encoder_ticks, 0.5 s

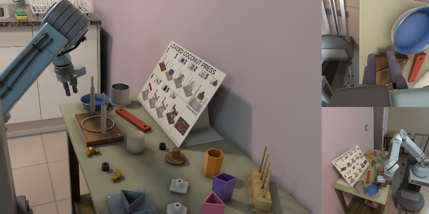R joints -105 -46 -120 102 -75 69 -33, 478 -328 89, 5 -15 -99, 37 -92 15, 20. Torso joints 437. Camera -684 -166 612, 81 -39 -44, -39 -92 8
849,1522,684,3206,1195,2828,1676,20,437

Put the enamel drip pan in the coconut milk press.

782,1484,620,3093,1193,2881,1826,20,437
